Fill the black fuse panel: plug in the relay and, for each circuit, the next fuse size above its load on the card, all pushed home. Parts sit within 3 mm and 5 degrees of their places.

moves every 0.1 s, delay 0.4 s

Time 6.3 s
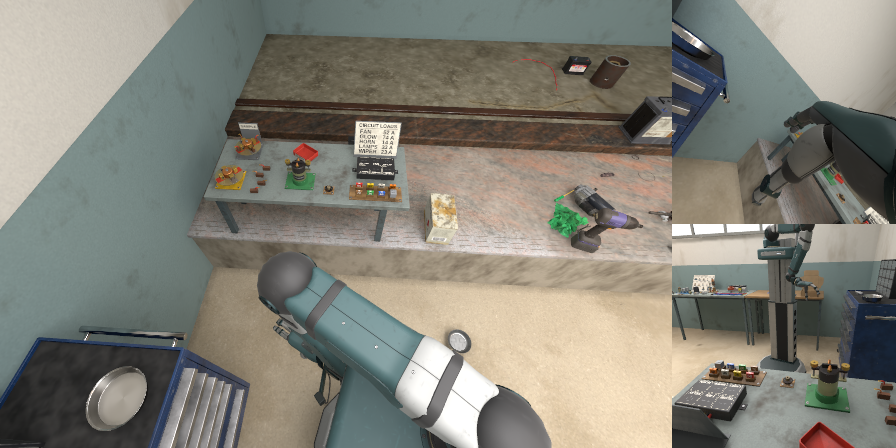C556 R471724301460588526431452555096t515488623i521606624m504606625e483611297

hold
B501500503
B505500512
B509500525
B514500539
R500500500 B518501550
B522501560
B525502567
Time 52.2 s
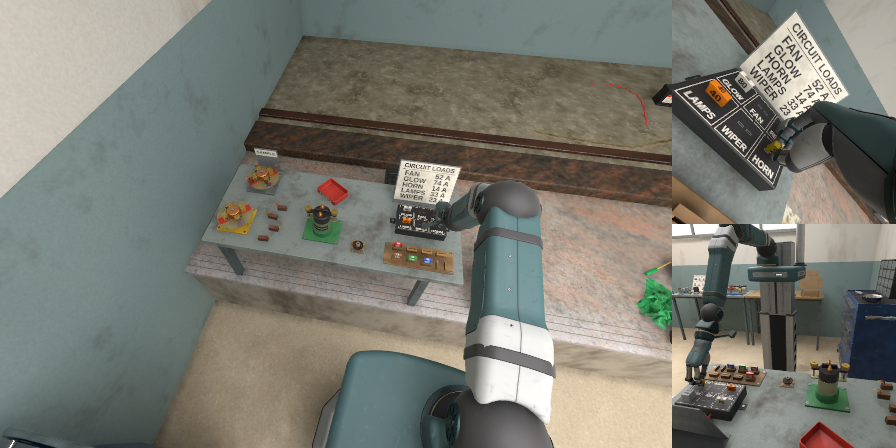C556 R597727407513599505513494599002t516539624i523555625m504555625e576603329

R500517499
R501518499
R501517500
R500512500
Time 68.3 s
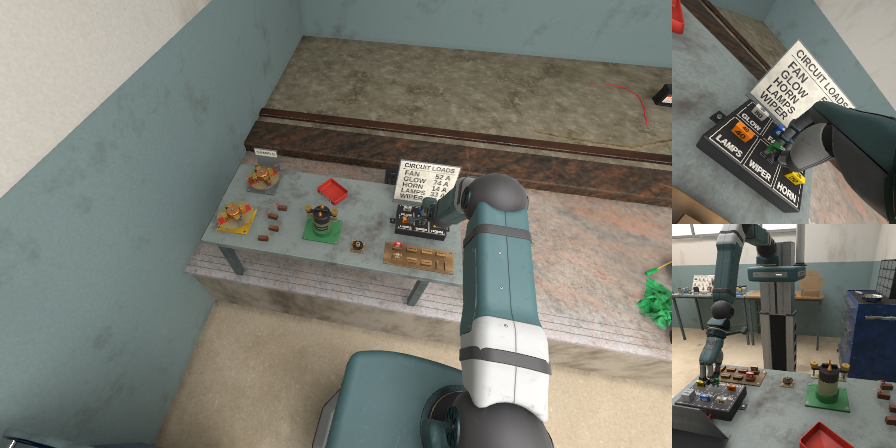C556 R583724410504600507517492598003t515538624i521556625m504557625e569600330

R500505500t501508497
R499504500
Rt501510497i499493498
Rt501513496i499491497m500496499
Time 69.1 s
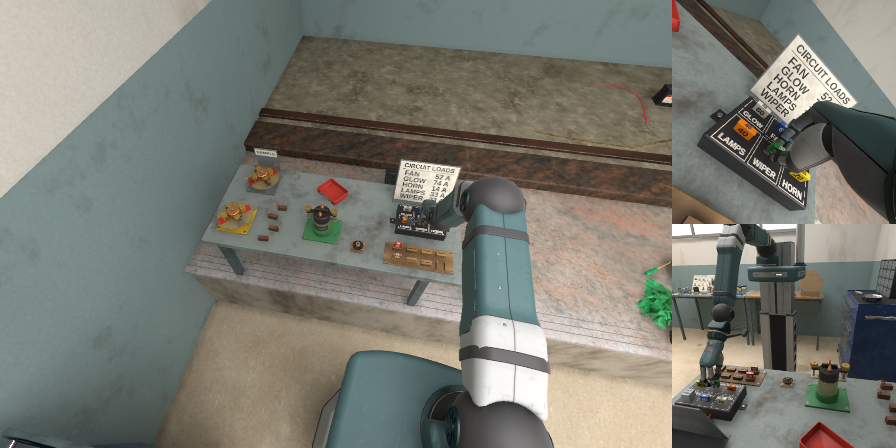C556 R583726410502600508520492598004t515538624i521556625m505557624e570602330

R500506500t505534482i499477488m500488494
R500509500
R499512500500500500500i499476488
R499513500
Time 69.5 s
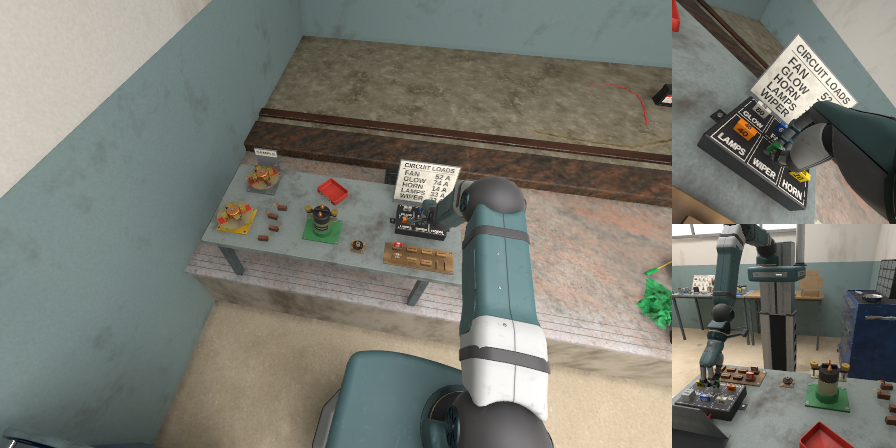C556 R583727410502600508520492598003t515539624i521555625m504557624e570602330

R500516499
R500518499t506534481m502489495
R500516499
R500517499
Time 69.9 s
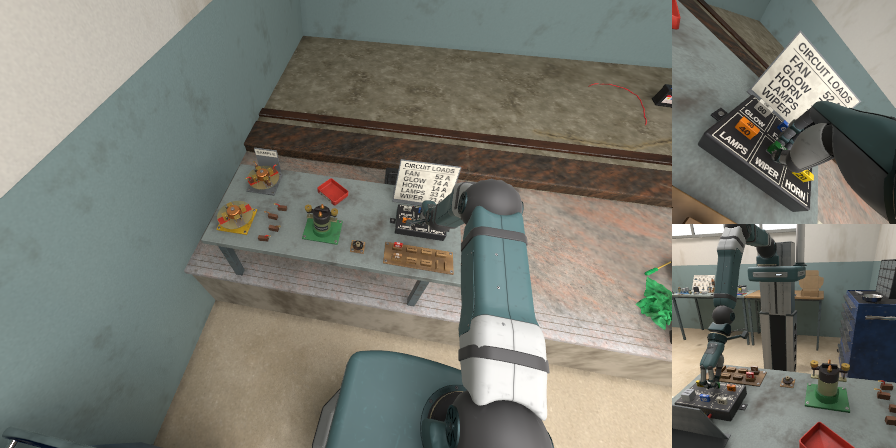C556 R583728410503600508519491598002t514539623i520555625m503556624e570604331

hold
R499511500
R499505499
R499501499
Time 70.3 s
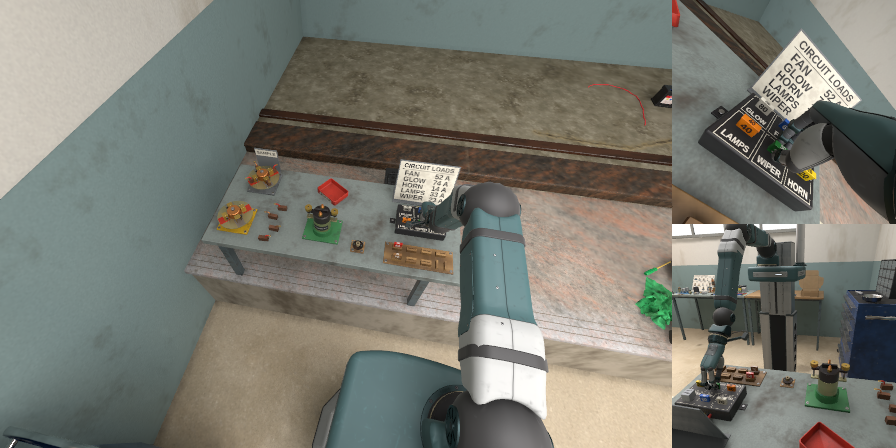C556 R583730411503600509520490598001t515539623i521555625m505556624e570606332

R500498500
R500497500
hold
R499498500
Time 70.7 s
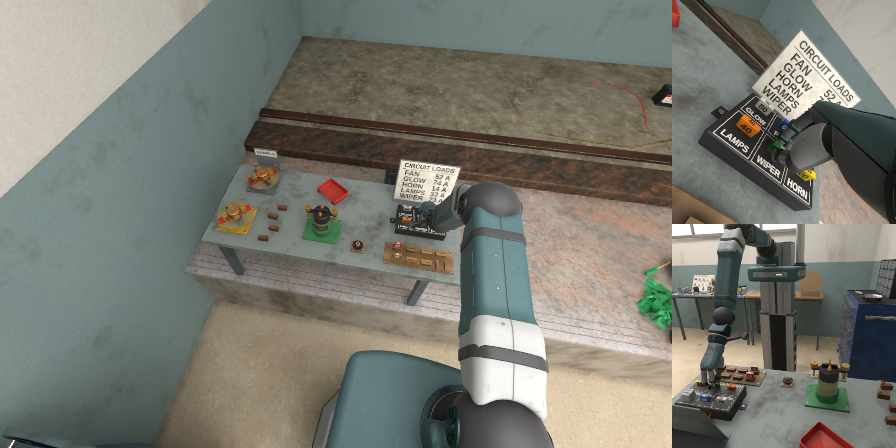C556 R583729410503600509520491598001t515539623i521555625m505556624e570605331

hold
Rt503527488i498482492m500492496
Rt501509497i499494498m500497499
Rt500499500i501501500m500501500
Rt501497500i502503500m500503500
Rt501496500i501505500m500505500
Rt500494500i500507500m500507500
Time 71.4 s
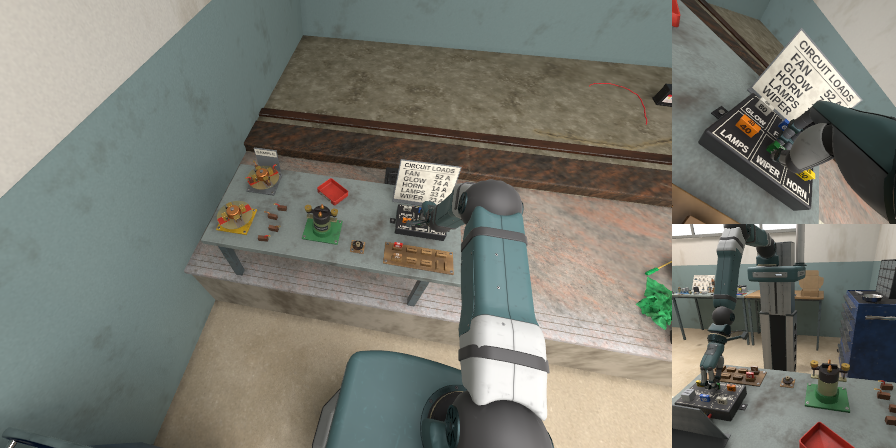C556 R583729409502600508520492598002t515539623i521555625m505556624e570604330

Rt500494500i500505500m499504500
hold
Rt500499501
R500495499
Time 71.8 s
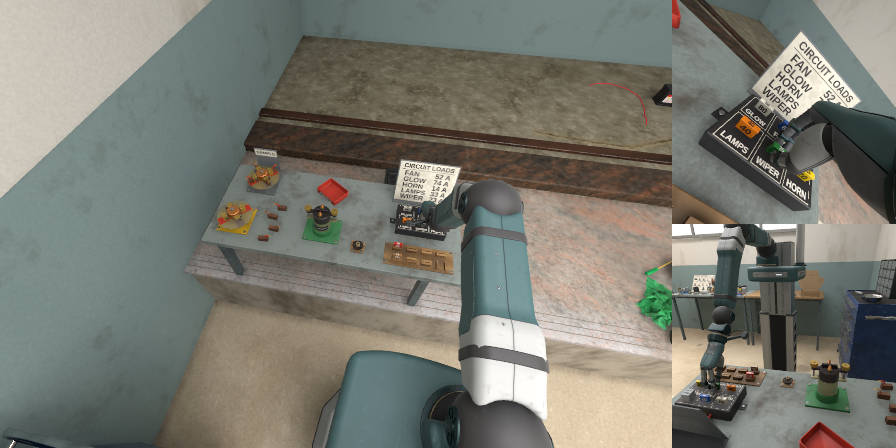C556 R583729410502600508519492598009t515536624i522558625m505559625e570604330

R500488499
R501478499m500500501
R502470495499501500500
R506468481498502501500
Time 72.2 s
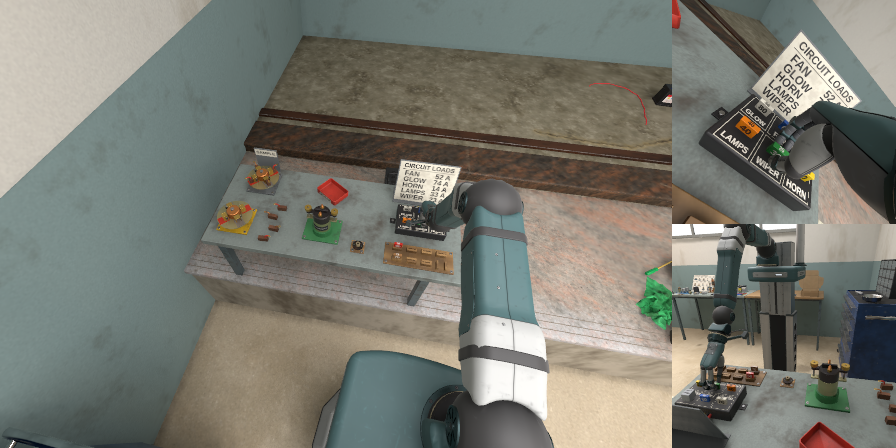C556 R583729410502600508519492598019t515530624i522563625m504563625e570604330

R511472466497504501500
R514479456497505501500
R515486452497505501500
R515491452497506501500
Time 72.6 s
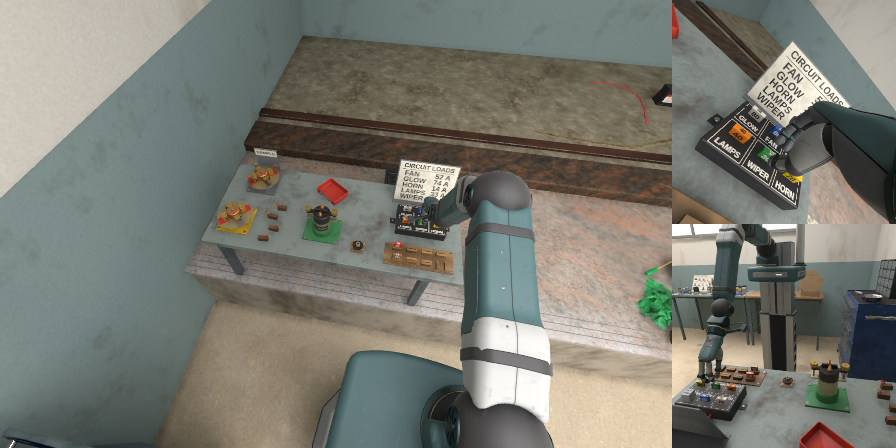C556 R583720409502600508520492598018t515531625i522563625m504564626e570596329

R515493456497506501500
R513495463497505501500
R510496471497504501500
R507497480
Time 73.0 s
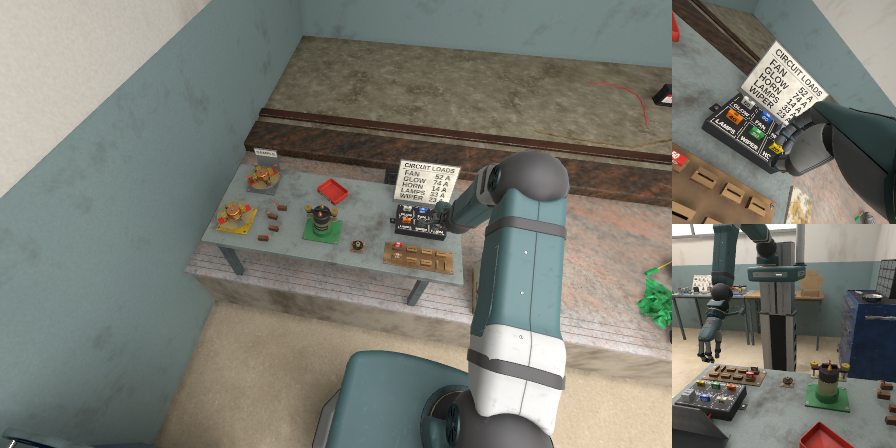C556 R588711392501600505526495596018t515531625i522563625m504563626e573581323

R504498488499501500500
R503500494
R502500498
hold
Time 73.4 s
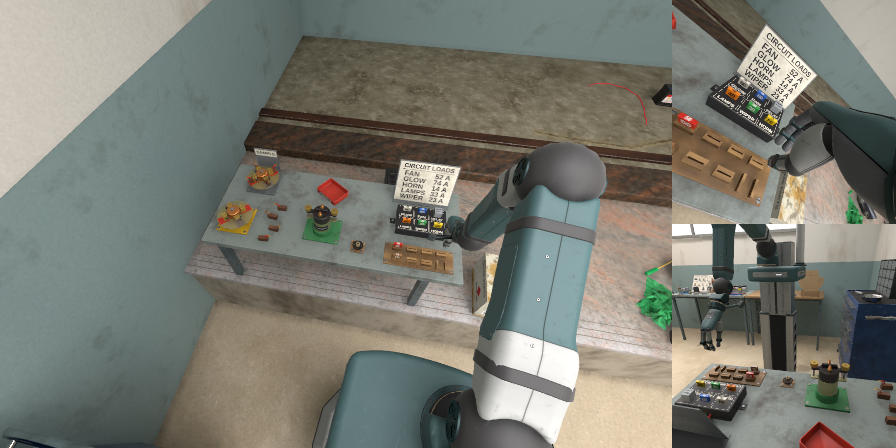C556 R593708376500600501533499594018t515531625i522563625m504563626e577573318

hold
hold
R500500500
hold
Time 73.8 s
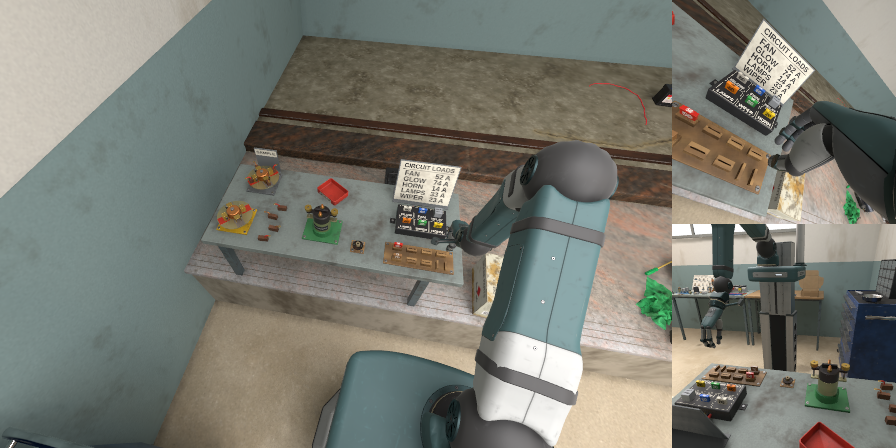C556 R594708373500600500534500594018t515531625i522563625m504563626e578572317

hold
hold
hold
hold
